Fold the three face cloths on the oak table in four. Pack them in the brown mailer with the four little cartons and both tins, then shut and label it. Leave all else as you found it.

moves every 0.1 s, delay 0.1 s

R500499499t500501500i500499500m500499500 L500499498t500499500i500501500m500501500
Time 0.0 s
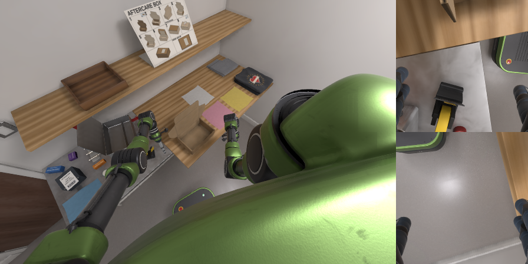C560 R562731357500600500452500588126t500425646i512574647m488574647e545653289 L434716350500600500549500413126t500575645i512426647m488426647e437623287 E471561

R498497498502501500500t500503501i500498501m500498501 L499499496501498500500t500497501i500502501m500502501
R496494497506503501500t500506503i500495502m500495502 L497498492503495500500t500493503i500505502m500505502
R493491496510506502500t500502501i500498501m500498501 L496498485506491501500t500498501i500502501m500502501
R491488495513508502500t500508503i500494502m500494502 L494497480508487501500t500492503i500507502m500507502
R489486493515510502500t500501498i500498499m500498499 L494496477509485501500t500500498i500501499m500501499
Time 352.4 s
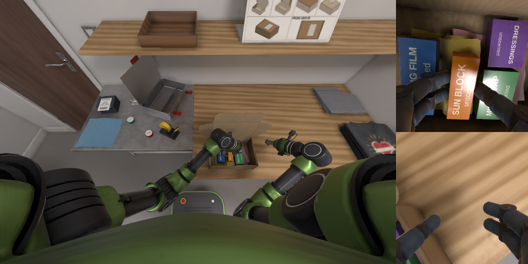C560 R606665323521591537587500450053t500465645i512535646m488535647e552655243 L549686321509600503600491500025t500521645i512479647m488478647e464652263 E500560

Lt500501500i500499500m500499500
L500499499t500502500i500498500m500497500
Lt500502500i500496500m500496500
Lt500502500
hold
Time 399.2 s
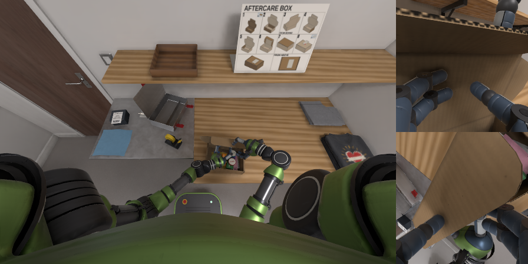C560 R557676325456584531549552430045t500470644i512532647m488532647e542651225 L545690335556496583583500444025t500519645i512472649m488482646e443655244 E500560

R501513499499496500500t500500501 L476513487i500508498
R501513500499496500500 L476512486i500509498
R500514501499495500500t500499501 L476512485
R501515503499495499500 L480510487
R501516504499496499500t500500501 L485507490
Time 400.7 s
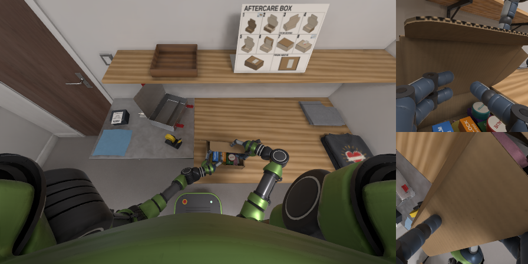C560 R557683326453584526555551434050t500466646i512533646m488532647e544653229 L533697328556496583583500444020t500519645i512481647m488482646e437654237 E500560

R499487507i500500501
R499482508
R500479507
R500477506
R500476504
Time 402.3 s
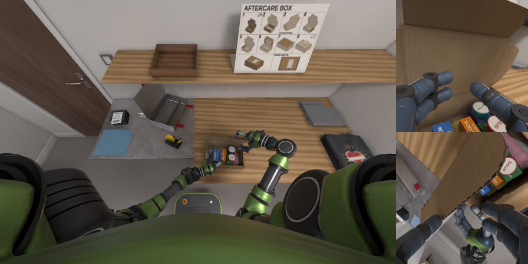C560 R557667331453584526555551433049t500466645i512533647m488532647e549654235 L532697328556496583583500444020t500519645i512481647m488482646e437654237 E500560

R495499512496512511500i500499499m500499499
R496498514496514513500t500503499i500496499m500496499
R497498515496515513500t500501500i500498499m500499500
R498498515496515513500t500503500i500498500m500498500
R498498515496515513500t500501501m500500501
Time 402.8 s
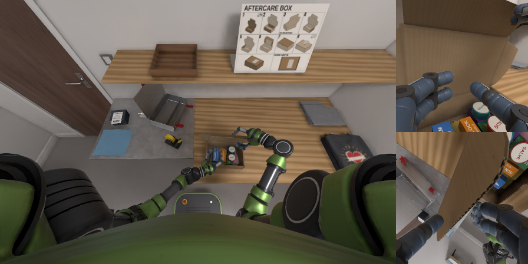C560 R556666336445577530533554422045t500468645i512530646m488530646e549654234 L532697328556496583583500444020t500519645i512481647m488482646e437654237 E500560

R499497515497514513500t500502500i500498500m500498500
R499497515497514512500i500499500m500499500
R500497515496515512500m500499500
R500497515496515513500
R500496516496515513500t500503500i500498500m500498500
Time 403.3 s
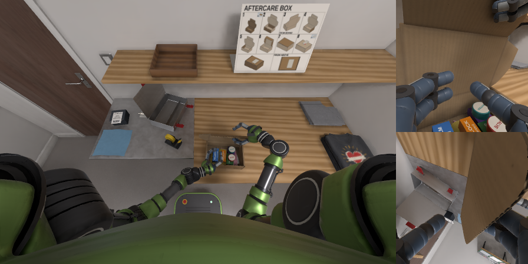C560 R555665343438568539505552415042t500470645i512529646m488529646e549654233 L532697328556496583583500444020t500519645i512481647m488482646e437654237 E500560

R499496516496514513500t500501500i500499500m500499500
R500497514497512510500t500502500i500498500m500498500
R500497510498510508500t500499500i500500501m500499500
R500498506
hold
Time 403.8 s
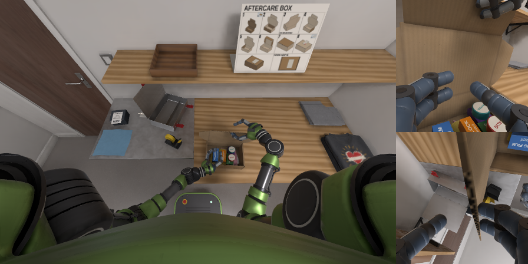C560 R555664350435559547479546414039t500472645i512528646m488528646e549654233 L532697328556496583583500444020t500519645i512481647m488482646e437654237 E500560

hold
R499499499
hold
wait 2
R500503494503496498500t500504500i500495499m500495500
R500505491506492497500i500494499
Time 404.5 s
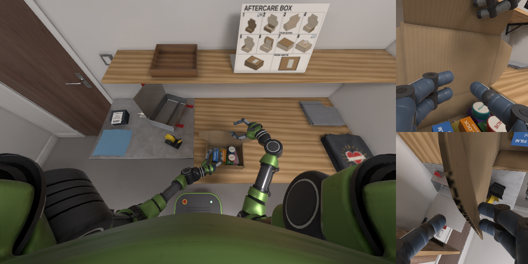C560 R555664351435558549476546414040t500471645i512528647m488528646e549654232 L532697328556496583583500444020t500519645i512481647m488482646e437654237 E500560

R500505491505493497500t500504500
R500502495503496498500t500504500i500495500m500495500
Rt500504500i500496500m500496500
Rt500504500i500496500m500496500
Rt500504500i500495500m500495500
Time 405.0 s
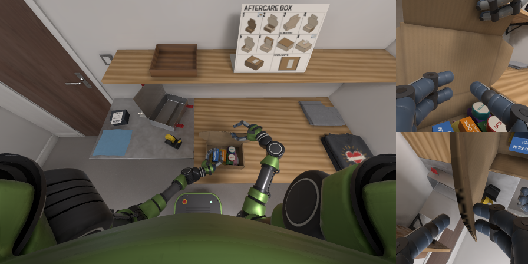C560 R555665349434558547484551415027t500477645i512521646m488522646e549654232 L532697328556496583583500444020t500519645i512481647m488482646e437654237 E500560

Rt500504500m500495500
Rt500504500i500495500m500495500
Rt500504500i500495500m500495500
Rt500504501i500495500m500495500
Rt500504501i500495500m500495500
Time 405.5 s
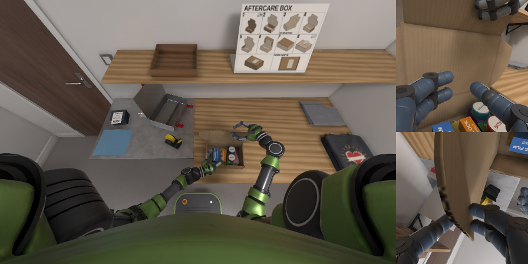C560 R555665349434558547484551415015t500483645i512515647m488516647e549654232 L532697328556496583583500444020t500519645i512481647m488482646e437654237 E500560

Rt500504501i500494500m500494500
Rt500506500i500494500m500494500
Rt500506500i500494500m500494500
Rt500506499i500499499m500494499
Rt500503499i500497499m500497499
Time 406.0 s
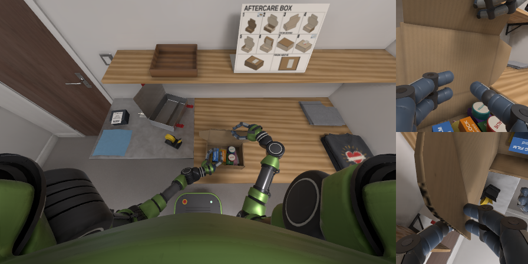C560 R555665349434558547484551415003t500490646i512510647m488510647e549654232 L532697328556496583583500444020t500519645i512481647m488482646e437654237 E500560

Rt500510495i500491496m500492496
Rt500518489i500484492m500485492
Rt500522486i500481490m500481490
Rt500521488i500482491
hold
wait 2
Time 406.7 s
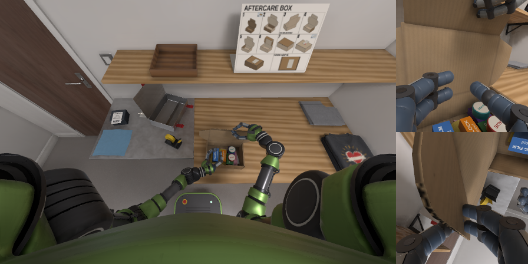C560 R555665349434558547484551415000t500493644i512507646m488507646e549654232 L532697328556496583583500444020t500519645i512481647m488482646e437654237 E500560

hold
R499498498
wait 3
R500500498505498499500
R500502498509497498500
R500503498511496497500
R499504498512496497500
R499505499512496496500
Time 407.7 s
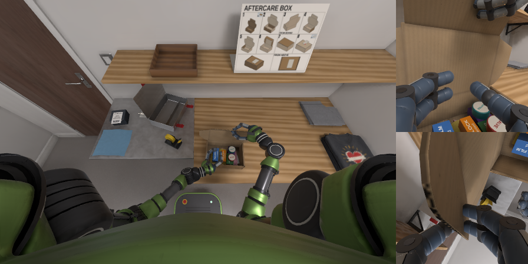C560 R555666349433556549488557419000t500493644i512508646m488507646e548653232 L532697328556496583583500444020t500519645i512481647m488482646e437654237 E500560

R499507499512497496500
R500508500512497496500
R500508500512497496500
R500509500512497496500
R500510500513497495500
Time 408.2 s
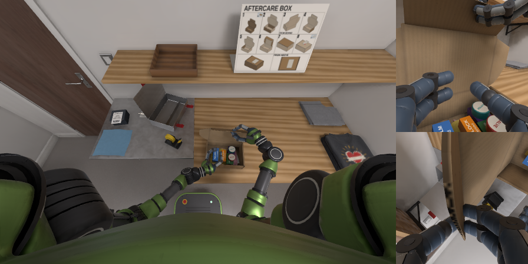C560 R555668349434550556496572430000t500493644i512507646m488507646e547653232 L533697328556496583583500444020t500519645i512481647m488482646e437654237 E500560

R499511499514497495500
R499511497515497494500
R499512496515498494500
R499512496514498495500
R500509498510499496500
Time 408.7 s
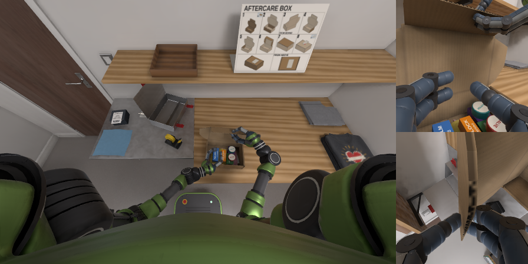C560 R555671348435543563504585447000t500493644i512507646m488506646e547653231 L533697328556496583583500444020t500519645i512481647m488482646e437654237 E500560

R500506499505499498500
hold
hold
hold
R499505501503500498500
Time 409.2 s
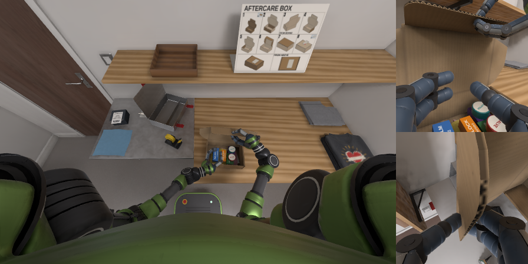C560 R555673348436538566508589455000t500493644i512507646m488507646e547653231 L533697328556496583583500444020t500519645i512481647m488482646e437654237 E500560

R499508502507499497500
R499511502510499495500
R499511501512499495500
R499511500512499495500
R499511500512500495500
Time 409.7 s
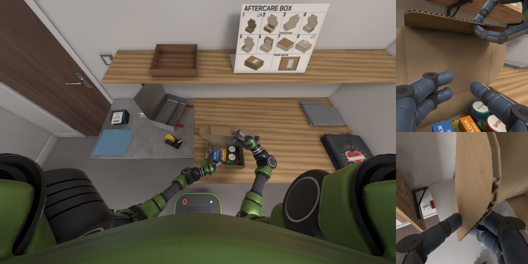C560 R555676348437533570513594467000t500493644i512507646m488507646e547653232 L533697328556496583583500444020t500519645i512481647m488482646e437654237 E500560

R499511500512500495500
R499511501512500495500
R500511501513500495500
R500511502513500495500
R500508501509500497500t500519490i500481491m500482490
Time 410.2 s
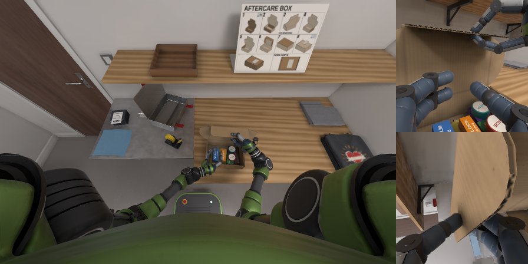C560 R555679348439523576519597486000t500493644i512507646m488507646e549654235 L533697328556496583583500444020t500519645i512481647m488482646e437654237 E500560

R500505501
hold
hold
hold
R499497498495499501500 L493498500499501502500t500501500
R499492496490499503500 L485496501499501504500t500502500i500499499m500499500
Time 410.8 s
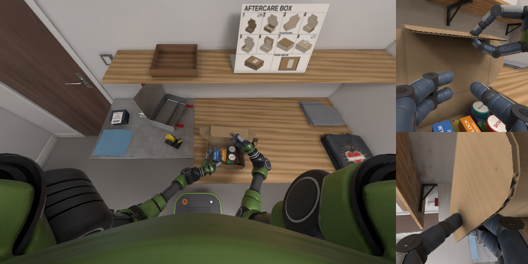C560 R555680349440519577521597492000t500493644i512507646m488507646e550654237 L533697328556496583583500444020t500519645i512481647m488482646e437654237 E500560

R499489493486499505500 L476493502498502506500
R499489492486500507500 L471491503498502507500t500502500i500498500m500498500
R499489491487500508500 L468489504497502508500
R499490492488501508500t500514493i500485493m500486493 L468489506497502508500t500502500i500498500m500498500
R499491493488501508500t500505498i500495498m500495498 L470490507497502508500
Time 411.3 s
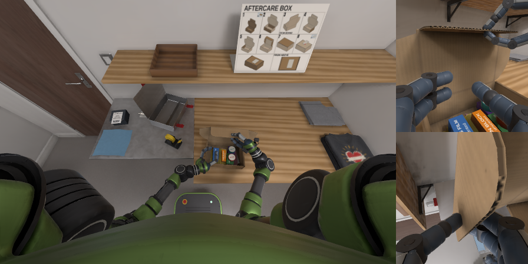C560 R555676346437527573514596476000t500493644i512507647m488507646e547653232 L523694329559504581581505441024t500521645i512480646m488480646e435653229 E500560

R499492493489501507500t500499500i500501500m500501500 L471490508497502508500t500502500i500498500m500498500
R499493493492501506500t500498500i500502500m500502500 L473490509497502509500
R499494492494501505500t500501500i500501500m500501500 L474490509497502509500t500502500i500498500m500498500
R502495490497501503500t500500499i500501500m500501500 L475490509497503509500i500498500m500498500
R506495487t500497500i500504500m500504500 L476490510497503509500t500503500i500497500m500497500
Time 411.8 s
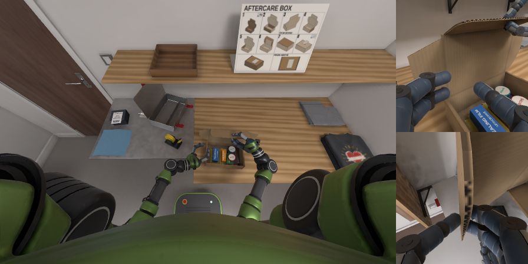C560 R555673342435531569503592461001t500491644i512510647m488509646e543652228 L509689333560516578577514438029t500524645i512478646m488478646e439651222 E500560

R511493483t500490500i500510499m500509500 L477489513497503509500t500502500
R514492481t500492501i500506500m500505500 L477488514497503510500t500503500i500497500m500497500
R515493482t500490501i500508500m500508500 L477487516497503510500
R515494484501500498500t500496501i500504500 L477487518497502511500t500503500i500497500m500497500
R514496487503499493500t500495500i500505500m500507500 L479487520496502510500
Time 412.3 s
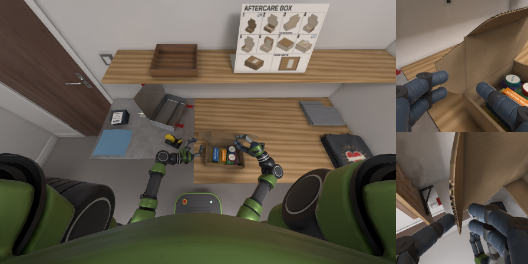C560 R559670336435531570502592461017t500482645i512517647m488516646e539651227 L500685338561527574572521433036t500527645i512474646m488474647e443652224 E500560

R513497489506498487500t500496500i500504500 L481488520496503510500t500503500i500497500m500497500
R512498491508497484500t500496500i500504500m500504500 L484489520496503510500
R512498492508497483500t500496500i500504500m500504500 L488492520497503511500t500502500i500498500m500498500
R511498493508497483500t500497500 L493494520497503511500
R511498493508498483500t500496500i500504500m500504500 L498496519497503511500
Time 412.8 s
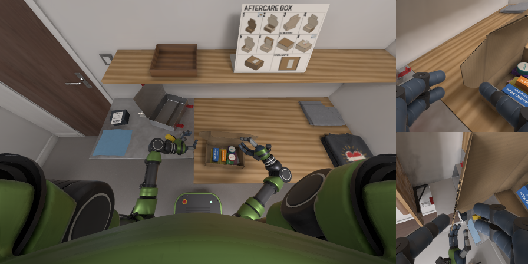C560 R565669331440536571519593469030t500476645i512523647m488523647e538652230 L492681347559540570565527429042t500530645i512471647m488471647e445654234 E500560

R510498493508498483500 L503498518496503510500
R510499494508497482500t500496500i500504500m500504500 L507500517496503510500
R509499495508497482500 L512502517497503510500
R508499496508497483500t500497500i500503500m500503500 L516503517497503510500
R506499497507498486500 L516503515497502509500
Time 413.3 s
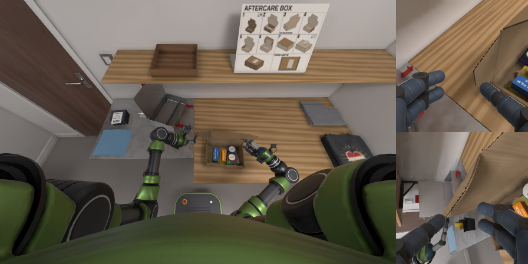C560 R570669329448543574544588481040t500470645i512528647m488528647e538652233 L494681355555553565557533425043t500531645i512471647m488470647e446655247 E500560

R505499498505499489500 L514502511498502507500
R503499498503499494500 L509501505
hold
hold
hold
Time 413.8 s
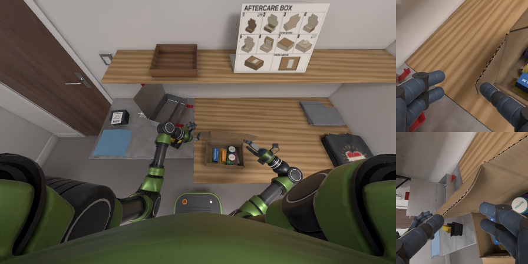C560 R572669328452545576557581488044t500469645i512530647m488530647e539652233 L499682359552560562551536422043t500531645i512470647m488470647e447655254 E500560

hold
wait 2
R499500500
hold
R500501499
R500500499
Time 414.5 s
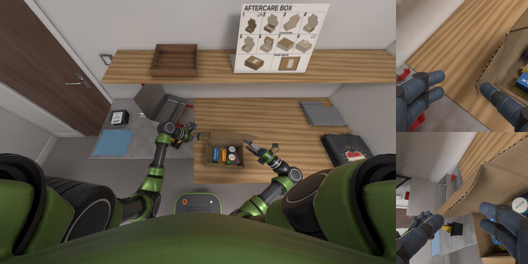C560 R572669329452545576557581488044t500469645i512530647m488530647e539652233 L499682359552559562551536422043t500531645i512470647m488470647e447655254 E500560

hold
hold
L499500499
L498500500 B500499500
L496500500 B499498500
L495499501 B499496500
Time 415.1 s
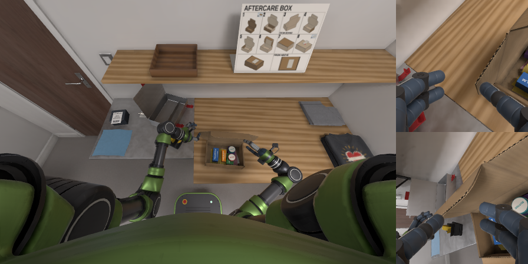C560 R572669329452545576557581488044t500469645i512530647m488530647e539652234 L498682359552559562551536422043t500531645i512470647m488470647e447655254 E500560

L494499500 B499495500
L494499501 B498493500
L492499502 B498492500
L490499502 B498491500
L488499502 B497491500
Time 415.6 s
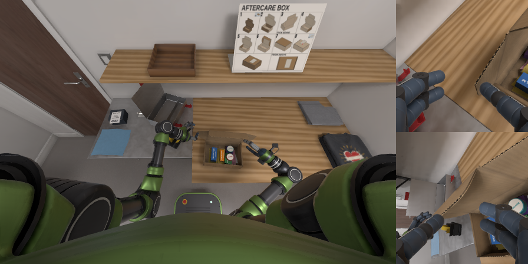C560 R572669329452545576557581488044t500469645i512530647m488530647e538652234 L495682360552559562551536422043t500531645i512470647m488470647e446655255 E500560

L487500503 B497490500
L486499503 B497488500
L485499503 B496487500
R501500499 L485500503 B496487500
L483500503 B496486500
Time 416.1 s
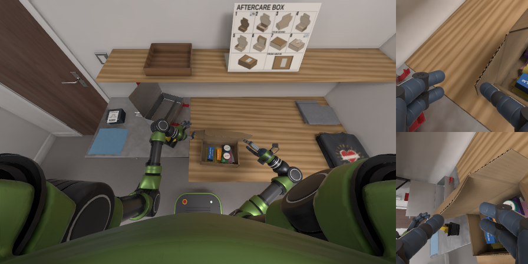C560 R572669328452545576557581488044t500469645i512530647m488530647e539652233 L489682362552559562551536422043t500531645i512470647m488470647e446654256 E500560

L482500504 B496485501
L481499505 B496485501
L481499504 B496484500
L480499505 B496484500
L480499504 B496484500
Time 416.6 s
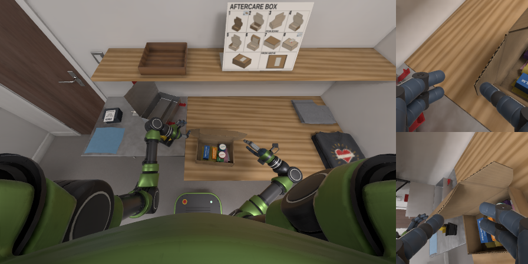C560 R572669328452545576557581488044t500469645i512530647m488530647e538652234 L481682364552559562551536422043t500531645i512470647m488470647e445654258 E500560

L480499505 B495484500
L480500505 B495483500
L480500504 B496484500
L480499504 B496484500
L481499505 B495485500
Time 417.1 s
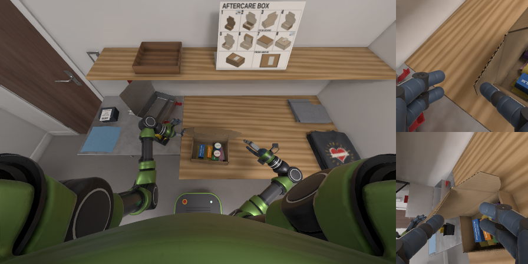C560 R572669329452545576557581488044t500469645i512530647m488530647e539652234 L472682367552559562551536422043t500531645i512470647m488470647e444654261 E500560

L481500505 B496485500
L482499504 B496485500
L482499504 B496486501
L483499504 B496487501
L484499503 B497487500
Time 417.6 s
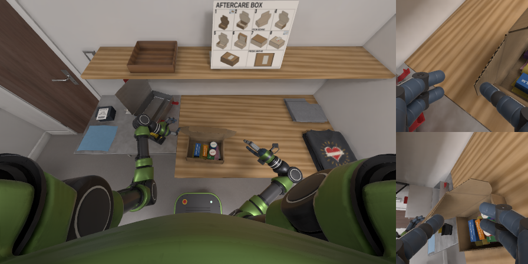C560 R572669328452545576557581488044t500469645i512530647m488530647e538652234 L464682369552559562551536422043t500531645i512470647m488470647e442653264 E500560

L485500503 B497488500
L487500503 B497490500
L487500503 B497491500
L488499502 B498491500
L490499501 B498492500
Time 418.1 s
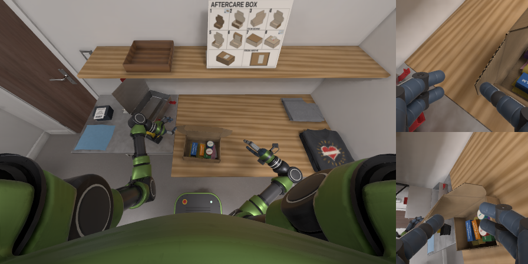C560 R572669328452545576557581488044t500469645i512530647m488530647e538652234 L458682371552559562551536422043t500531645i512470647m488470647e440653267 E500560

L492499501 B498494500
L494500501 B498495500
L495499500 B499496500
L496500500
hold
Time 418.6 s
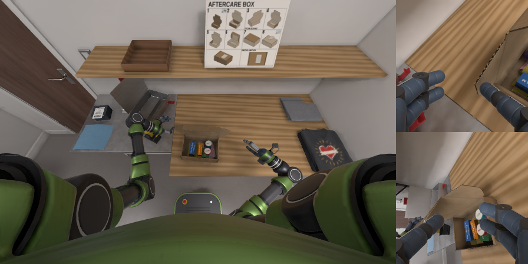C560 R572669329452545576557581488044t500469645i512530647m488530647e539652234 L455682372552559562551536422043t500531645i512470647m488470647e440652268 E500560

hold
L499499499
hold
hold
hold
hold
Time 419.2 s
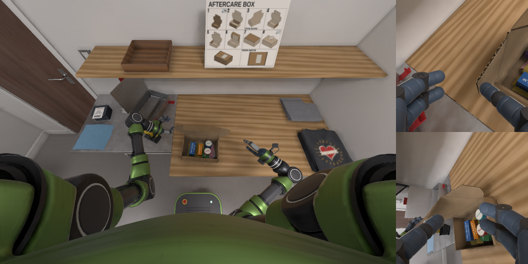C560 R572669328452545576557581488044t500469645i512530647m488530647e539652233 L455682372552559562551536422043t500531645i512470647m488470647e440652268 E500560

hold
R500500500502498497500
R500501500503496493500
R500502501505494488500
R499503502506493485500
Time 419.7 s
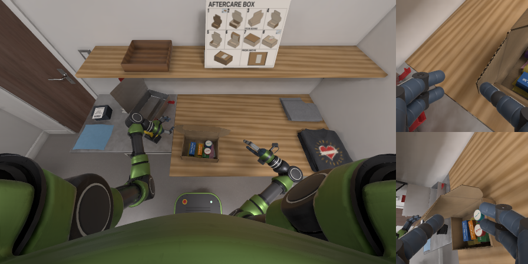C560 R572669329452545575562578492044t500469645i512530647m488530647e540653234 L455682372552559562551536422043t500531645i512470647m488470647e440652268 E500560

R499504504507492483500
R499504505508491483500
R498504506508491483500
R497504507507491483500
R497504508507491483500
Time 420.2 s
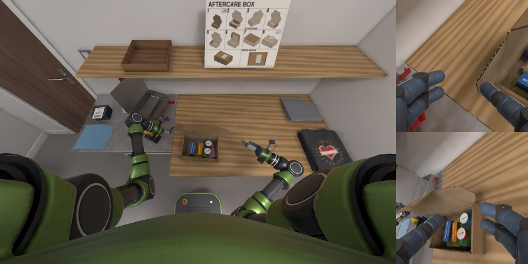C560 R571672331455549575579561508044t500469645i512530647m488530647e543653236 L455682372552559562551536422043t500531645i512470647m488470647e440652268 E500560

R497504509507491483500
R497504510507491483500
R496504510507491483500
R496504511508491483500
R496505512508492483500
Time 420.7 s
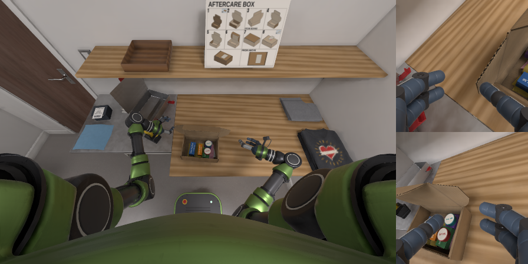C560 R570674336458552574590536525044t500469645i512530647m488530647e548654237 L455682372552559562551536422043t500531645i512470647m488470647e440652268 E500560

R495505513508492483500
R495505513507492483500
R495505513507491483500
R495505514507491483500
R494505514507491483500
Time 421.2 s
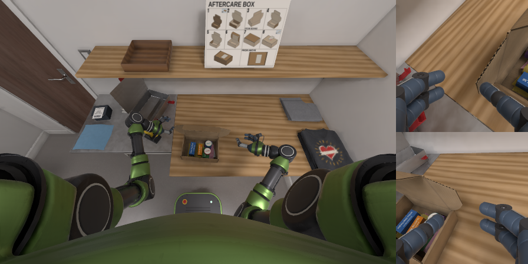C560 R568676342462554575591509539044t500469645i512530647m488530647e551655239 L455682372552559562551536422043t500531645i512470647m488470647e440652268 E500560

R494505515507491483500
R494505515508491483500 L503501498
R493505516508491483500 L506503497501500500500t500499500i500501500m500501500
R492505518507489485500 L509506497502500500500
R491505521506488486500 L512507496
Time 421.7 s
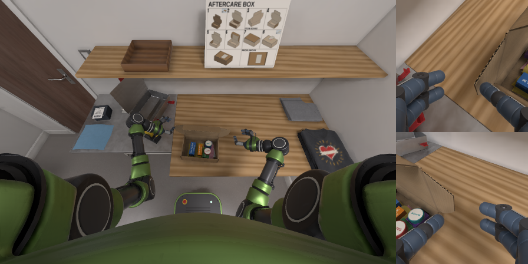C560 R565679350466554576582479552044t500469645i512530647m488530647e554655243 L457683371552559562551537423043t500531645i512471647m488471647e441652267 E500560

R490505523506486487500 L513509496502500500500
R487507523505486487500i500499500m500499500 L514509496503500500500
R481511520504488489500t500504499i500497499m500497499 L513509496t500499500
R474516515503492492500t500502500i500498500m500498500 L513508495503501499500
R471519509t500503500i500497500m500497500 L511507495
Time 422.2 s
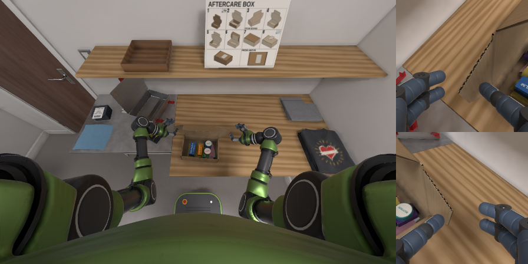C560 R559683359461555574567462564041t500470645i512529646m488528646e558655250 L462687370551557564551539424042t500530645i512471647m488471647e442653263 E500560

R473519504501498498500t500499500i500501500m500501500 L508505496
R482513501t500500501i500500501m500501500 L505503498501500500500
Ri500501500m500501500
L501500499
hold
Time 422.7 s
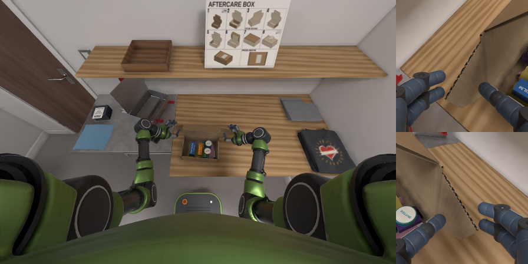C560 R550689361461556573564460565040t500471646i512528647m488528646e558655249 L465689369552555565551540424041t500529645i512471647m488471647e443654262 E500560

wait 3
Rt500500499
R500499499
hold
hold
Rt500504500i500496500m500496500 Lt500496500i500504500m500504500
Ri500495500 Lt500495500i500505500m500505500
R500499498t500504500i500495500m500495500 Lt500495500i500505500m500505500
Rt500504500i500495500m500496500 L500499498t500495500i500505500m500505500
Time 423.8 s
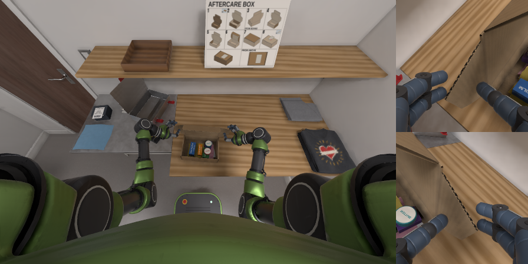C560 R550689361461556573564460565034t500474645i512525647m488525646e557655249 L465689369552555565551540424034t500526645i512475647m488475647e443654262 E500560

Rt500504500i500495500m500496500 Lt500495500i500505500m500505500
Rt500504500i500495500m500496500 Lt500495500i500505500m500505500
Rt500504500i500495500m500496500 Lt500495500i500505500m500505500
Rt500504500i500495500m500496500 Lt500495500i500505500m500505500
Rt500504500i500495500m500496500 Lt500495500i500505500m500505500
